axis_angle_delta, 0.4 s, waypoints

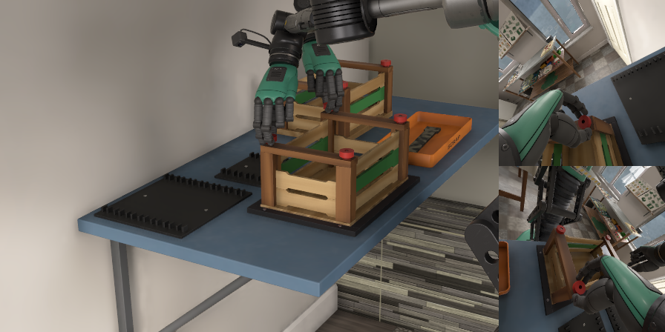R 519 -129 157, -1 0 -100, -72 70 1, 26, tips 15 27 125, 24 67 126, 6 67 125, -10 40 66, -21 39 60. L 520 120 159, -1 -1 -100, 24 -97 1, 25, tips 15 -26 125, 24 -66 126, 6 -67 125, -10 -40 66, -21 -40 59. Base. Camera -284 1435 667, 51 -79 -35, -84 -54 -3

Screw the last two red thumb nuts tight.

right position: 0.0 0.0 0.0; rotation: 0.00 0.00 -1.00 14.1; gripper: 0.4; thumb: 0.2 2.5 -0.8; index: -0.2 -1.1 -0.3; middle: 0.0 -1.0 -0.4; ring: 0.0 0.0 -0.3; little: 0.1 0.0 -0.3
left position: 0.0 -0.1 -0.1; rotation: -0.01 -0.03 -1.00 14.1; gripper: 0.5; thumb: 0.1 -1.7 -0.5; index: -0.1 0.9 -0.3; middle: 0.0 0.8 -0.2; ring: 0.0 0.0 -0.3; little: 0.0 0.0 -0.2
base: 0.0 0.0 0.0
